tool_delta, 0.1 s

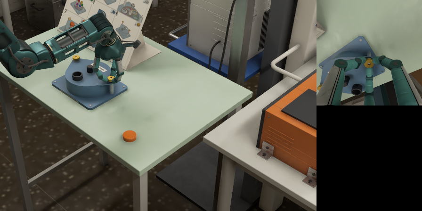R -148 1023 1475, 0 100 -1, -29 -1 -96, 19, tips 0 -18 151, 15 9 151, -15 9 151. Base. Camera 1979, 1 61 79, 100 -1 0

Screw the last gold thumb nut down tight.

R500500499501499545485t500506498i493496496m508496496 B500500500
